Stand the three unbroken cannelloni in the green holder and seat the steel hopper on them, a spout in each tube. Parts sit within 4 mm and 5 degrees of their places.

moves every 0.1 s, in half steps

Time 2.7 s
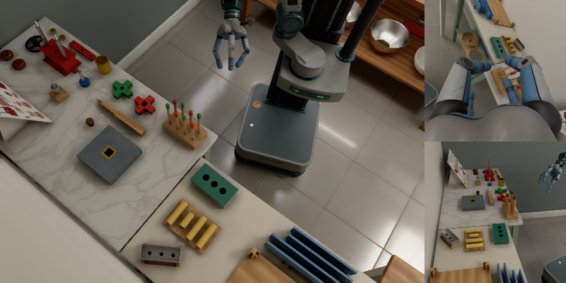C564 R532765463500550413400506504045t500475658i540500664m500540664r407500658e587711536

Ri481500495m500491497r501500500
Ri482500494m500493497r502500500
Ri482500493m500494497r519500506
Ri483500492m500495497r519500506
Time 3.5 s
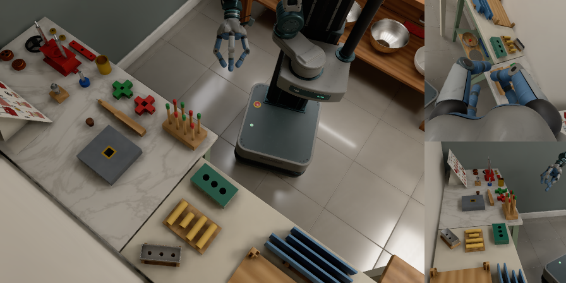C564 R532765463500550413400506504030t500475658i499500648m500525658r432500664e587711536

Ri486500488r520500500
Ri487500487r520500499
Ri490500489r520500498
Ri493500491r519500497
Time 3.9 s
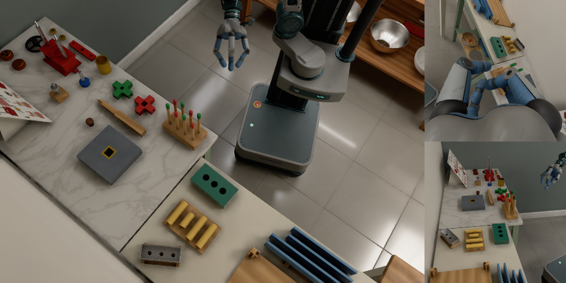C564 R532765463500550413400506504030t500475658i482500633m500524658r458500664e587711536

Ri496500492r519500496
Ri498500494r519500495
Ri498500494r518500494
Ri499500494r518500493
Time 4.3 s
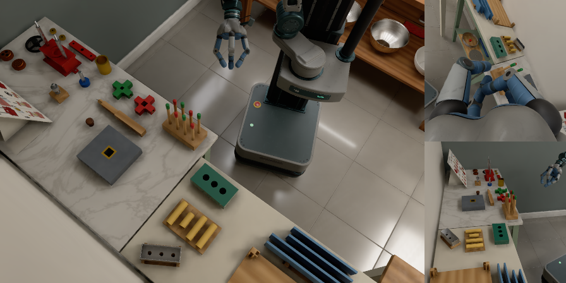C564 R532765463500550413400506504030t500475658i478500625m500524658r477500660e587711536

Ri498500493r517500492e500498492
Ri497500493r517500492
Ri496500491r517500492
Ri496500491r517500492
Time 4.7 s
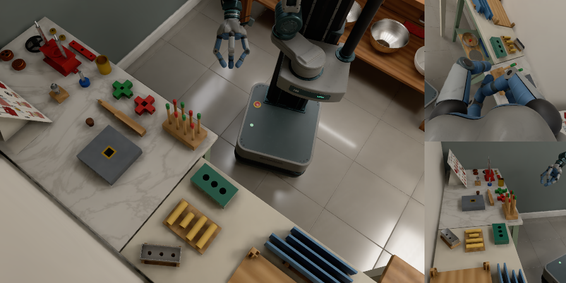C564 R532765463500550413400506504030t500475657i479500622m500524658r482500658e587711535

Ri496500491r517500491
Ri497500491r517500491
Ri497500491r516500491
Ri497500491r516500491 B506500500
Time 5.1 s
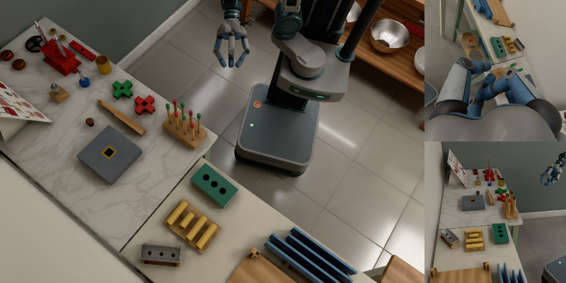C564 R532765463500550413400506504030t500475657i478500614m500524658r488500655e587711535

Ri498500491r516500490 B517500500
Ri499500492r515500490 B529500500
Ri500500493r515500489 B540500501
Ri500500495r514500488 B549500501
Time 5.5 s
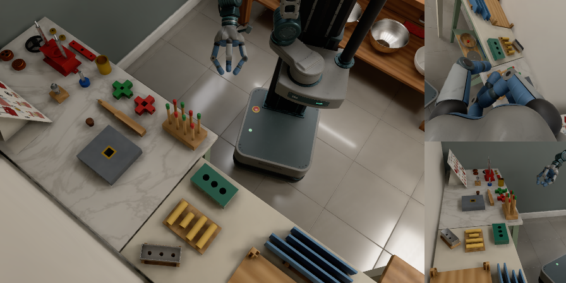C564 R529765452500549413400506504030t500475657i476500601m500524658r504500645e584711523

Rr513500487 B556500501
Rr513500487 B561500500
Rr512500487 B562500500
Rr511500487 B561500500
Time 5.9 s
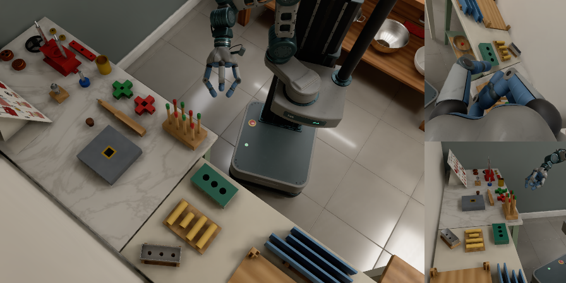C564 R522765426500550413400506504030t500475657i478500599m500524658r514500635e577711498

Rr509500488 B557500501
Rr508500488 B551500501
Rr508500488 B542500501
Rr508500488 B531500500
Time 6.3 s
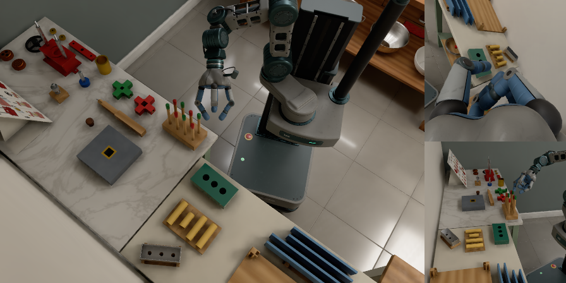C564 R516765406500550413400506503030t500475657i478500597m500524658r516500630e570711476

Rr507500488 B519500500
Rr507500488
Rr507500488
Rr507500488
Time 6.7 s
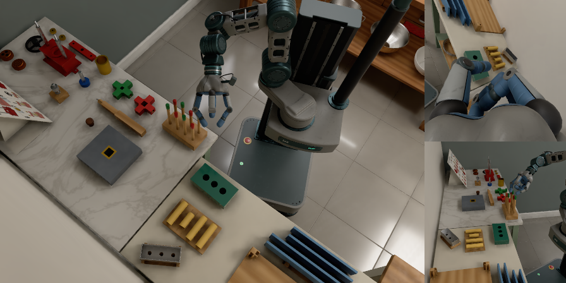C564 R514765399500550413400506503030t500475657i478500596m500524658r518500625e569711471

Rr507500488
Rr507500488
Rr507500488
Rr507500488
hold
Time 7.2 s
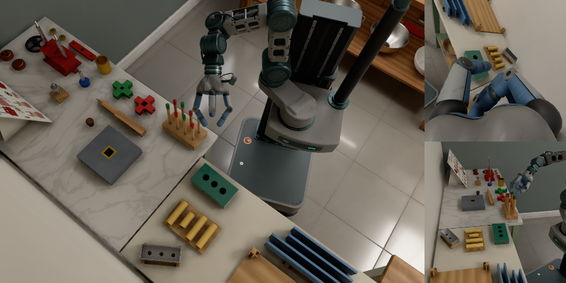C564 R514765399500550413400506503030t500475657i478500595m500524658r518500624e569711472

Rr507500488
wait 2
R495508490503502500500
R489518473507506496500
R479532452513510493500
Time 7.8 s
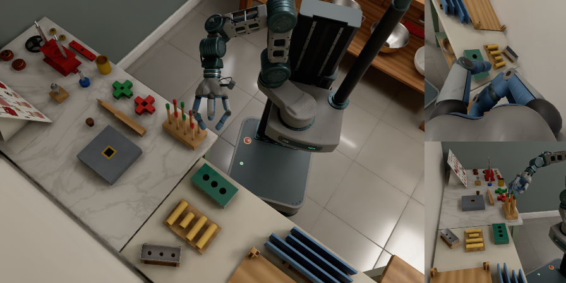C564 R513768396499553415401508506030t500475657i478500595m500524658r518500624e569710470

R471544437517514491500r507500487
R467556424520518491500
R462564415521522490500
R458568408522526491500
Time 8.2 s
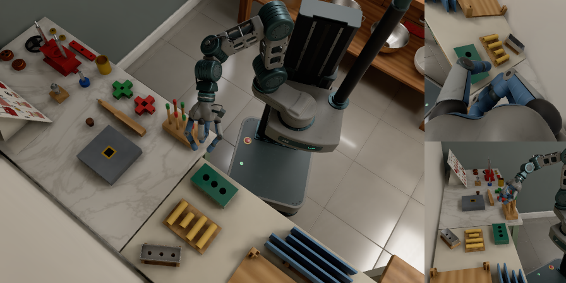C564 R505780379493564424403513521030t500475657i478500595m500524658r518500623e563710462

R456572404524528489500
R455574402525528491500
R454576401524528492500
R455574405522528494500r507500487
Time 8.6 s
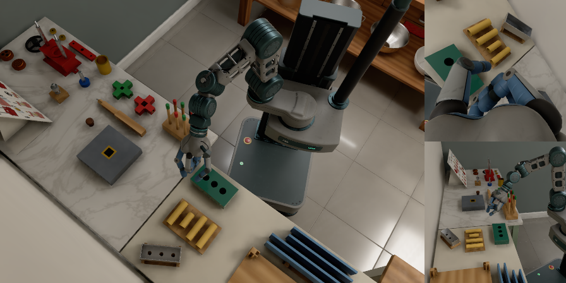C564 R495797359485577438410515541030t500475657i478500595m500524658r518500623e552712444

R458572411520528494500e449520399
R464564419517524497500e457524406
R468556432514522500500
R476544447511516500500
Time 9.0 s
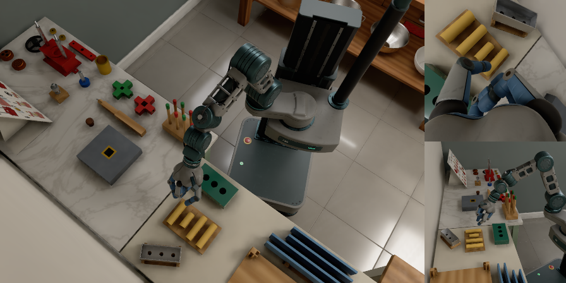C564 R488810344478584451418512557030t500475657i478500595m500524658r518500623e543716424

R484532465507512498500
R490516482503508500500r507500487
hold
R499500499
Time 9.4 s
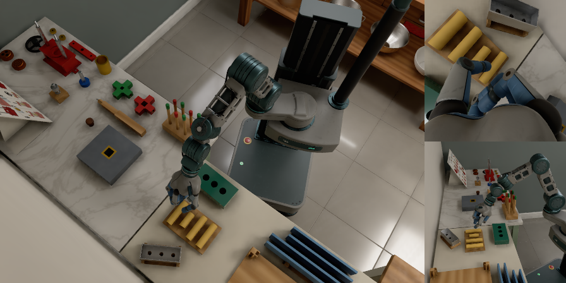C564 R486813340476586454421511560030t500475657i478500594m500524658r518500623e540719417

hold
Ri499500502r504500493
R500508500r503500496
R499520501
R499530501
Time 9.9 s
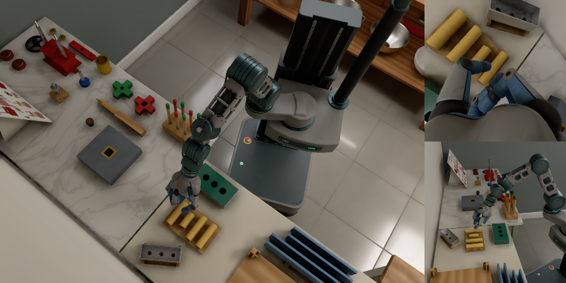C564 R486815340476586454421511560030t500475657i477500594m500524658r517500624e540719416

R500532500r503500496
R501530501
R500530500
R500524500
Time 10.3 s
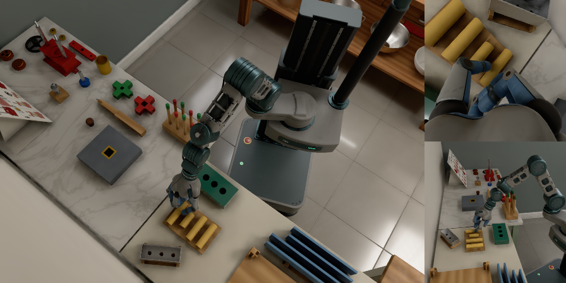C564 R486821340476586454421511560030t500475657i477500594m500524658r517500624e537721413

R500520500
R500510500
R500504500
hold
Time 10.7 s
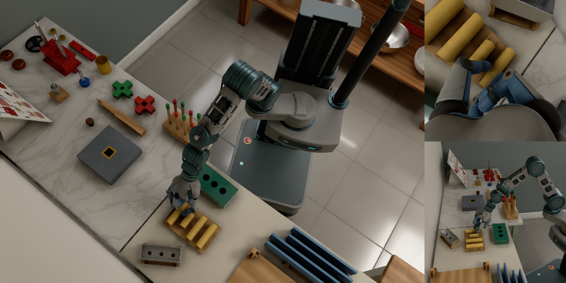C564 R486824340476586454421511560030t500475657i477500594m500524658r517500624e537722412

hold
Rt500502500m500498500
Rt500503501
hold
Rt500504500m500498500
Rt500505499m500498500
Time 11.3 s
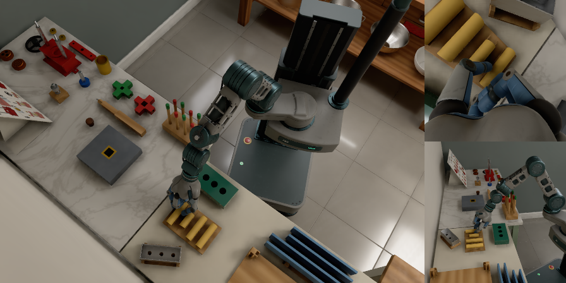C564 R486824340476586454421511560024t500479658i477500594m500522658r517500624e537722412

Rt500505499m500498500
Rt500505499m500498500
Rt500505499m500498500
Rt500505498
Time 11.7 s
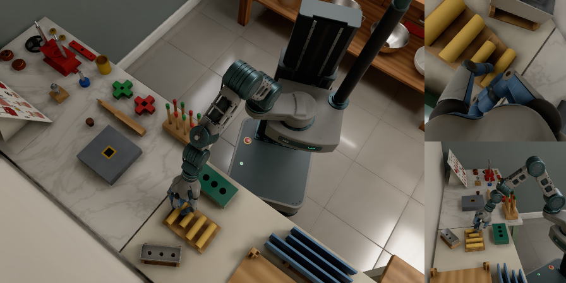C564 R486824340476585454421511560021t500482658i477500594m500522658r517500624e537722412

Rt500505498m500498500
hold
Rt500503498m500497500
Rt500502498m500496499
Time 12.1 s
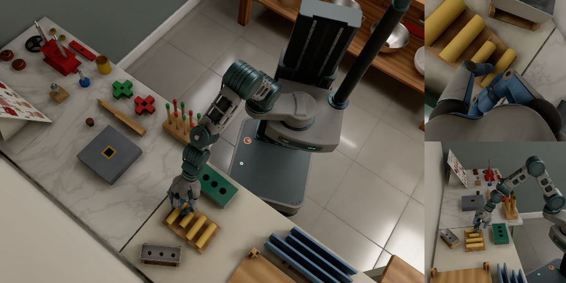C564 R486824340476585454421511560020t500483657i477500594m500522659r517500624e537722412

R499500501t500500499
R500492500
R501480501501498501500
R510474504505492510500t500501500m500495498
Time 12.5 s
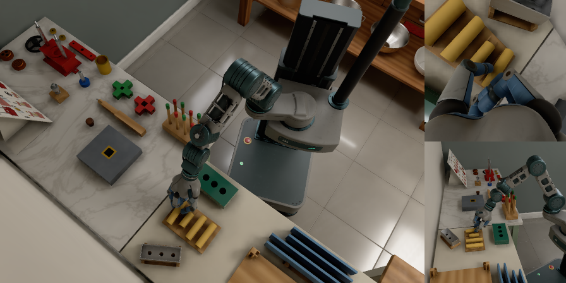C564 R486821341476586454420509560021t500482657i477500594m500521659r517500624e537721413

R520474508512484519500
R526474513516476529500t500502501m500494498
R530474520522470538500t500503500
R533476529528464543500t500504500m500494498
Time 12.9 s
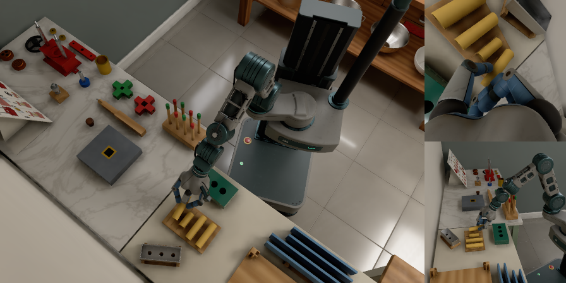C564 R491816345464584460411483543020t500481659i477500594m500520659r517500624e546717416

R535476533535460547500t500506498
R534476537541458550500
R536476540547458550500
R538478541551458548500
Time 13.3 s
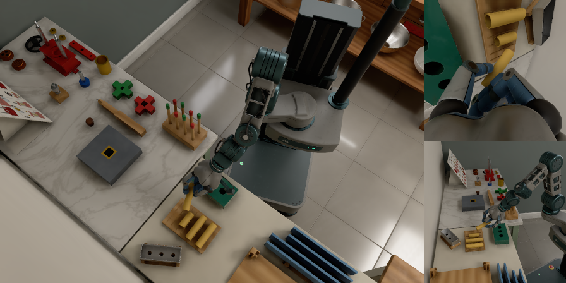C564 R498811353446579470417444504019t500482659i477500594m500520659r517500624e556713419

R536478543554460545500
R536480543558462544500e528502491
R535482544562464542500e525508485
R534484543562466539500e531514479
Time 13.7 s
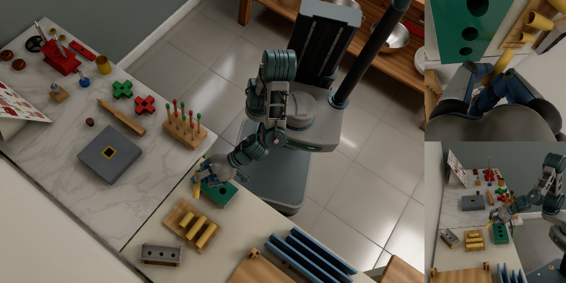C564 R505806363429568483444430456019t500482659i477500594m500520659r517500624e563712419

R532486539565468537500e535518472
R531490537563472532500e537520466
R528492537562478528500e539520462
R523496531556482523500e534520464
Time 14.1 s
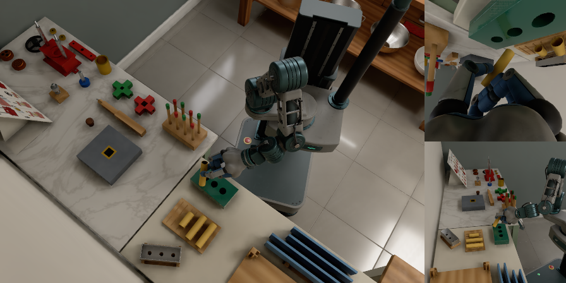C564 R511804371417555495471449419019t500482659i477500594m500520659r517500624e570716413

R519498524547486517500e529520467
R515500517534492513500
R509502511523496508500
R503502506513498504500
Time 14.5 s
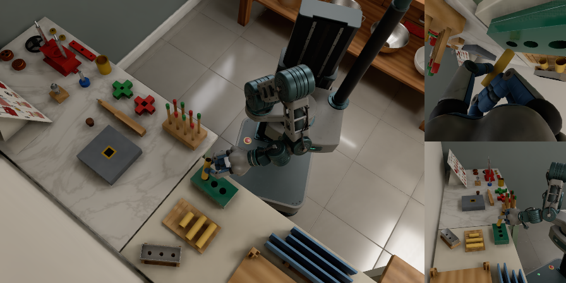C564 R514803374413549502480467408019t500482659i477500594m500520659r517500624e575719408

hold
R500500500
hold
R500500500499500499500
R501506499498498493500
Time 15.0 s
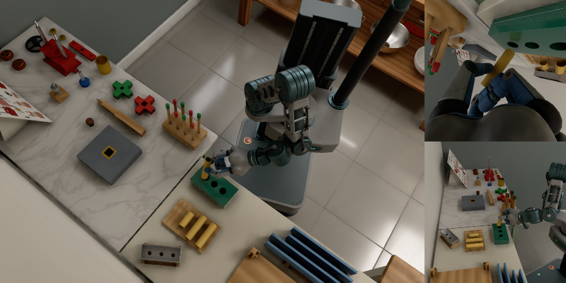C564 R514804374413549502480468408019t500482659i477500594m500520659r517500624e575719407

R503512497498496487500
R501514499498496490500
R500514503500498494500
R502510504501500499500
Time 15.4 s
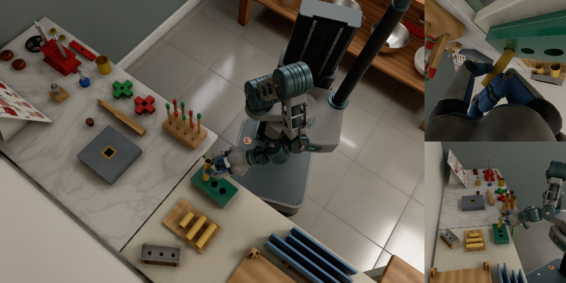C564 R514807374416554500480468407019t500482659i477500594m500520659r517500624e573718410

R502506504504500498500
R500504500508500497500
R500504494513500495500
R498506487518500495500
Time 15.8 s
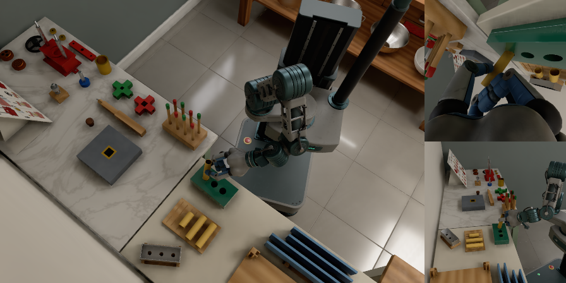C564 R514808374417556504479476405019t500482659i477500594m500520659r517500624e573718408

R495506485524500495500
R495508482527500495500
R495512482527500495500
R498516484523500497500
